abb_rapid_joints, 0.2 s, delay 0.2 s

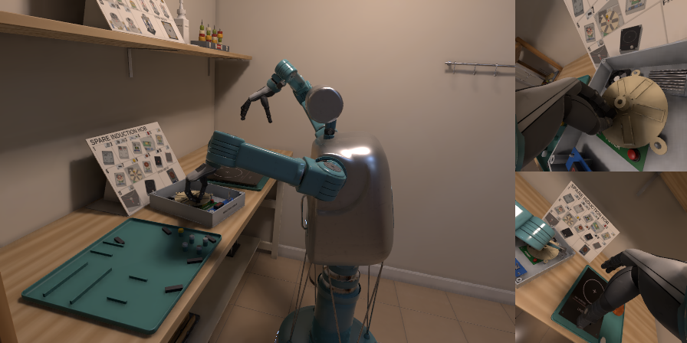R joints 154 36 -85 110 104 -98 75, 424 -121 330, 0 0 -100, 100 0 0, 96, tips 15 -12 123, 21 106 124, 4 106 125. L joints 121 21 -109 99 72 -95 121, 573 134 51, 1 2 -100, -71 -70 -2, 9, tips 16 -32 124, 24 -57 125, 7 -56 126. Torso joints 191. Base. Camera 82 1102 529, 24 -92 -32, -96 -27 6
T_ROB_R: MoveAbsJ [153.6,36.0,-85.0,109.7,104.2,-98.1,75.2], vmax, fine, tool0;
T_ROB_R: g_MoveTo 96.0;
T_ROB_R: Set_thumb [15.0,-12.0,123.1];
T_ROB_R: Set_index [21.2,105.6,124.3];
T_ROB_R: Set_middle [4.0,106.3,125.3];
T_ROB_L: MoveAbsJ [121.2,20.6,-108.8,99.4,71.9,-95.4,121.2], vmax, fine, tool0;
T_ROB_L: g_MoveTo 9.1;
T_ROB_L: Set_thumb [15.6,-32.2,124.2];
T_ROB_L: Set_index [24.4,-56.8,125.3];
T_ROB_L: Set_middle [6.6,-55.8,125.9];
Set_torso [191.0];
Set_base [0.0,0.0,0.0];

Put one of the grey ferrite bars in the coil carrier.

T_ROB_L: g_MoveTo 8.4;
T_ROB_L: Set_thumb [16.1,-31.6,124.3];
T_ROB_L: Set_index [24.3,-57.3,125.9];
Set_base [0.0,0.2,0.0];
